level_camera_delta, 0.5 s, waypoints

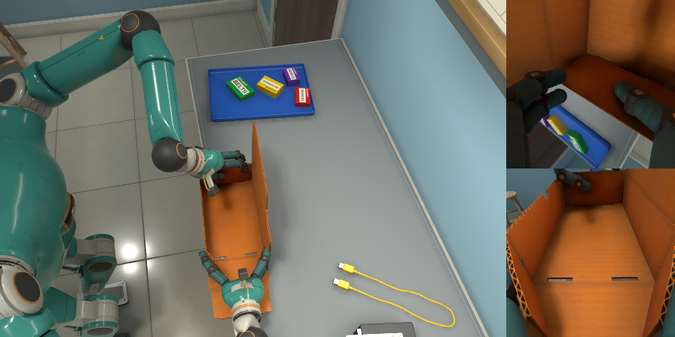R -28 957 409, -16 25 95, 99 -1 17, 126, tips 0 -76 145, 12 76 145, -12 76 145. L -44 920 610, 51 78 35, -80 58 -13, 48, tips 0 33 146, 12 -32 146, -12 -32 146. Base. Camera 991, 1 83 56, 100 -1 0

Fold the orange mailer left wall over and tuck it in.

R501504498500500500494t500542507i500477507m500465508 L501507503502499488501t500500500i500500500m500500500 B500500500
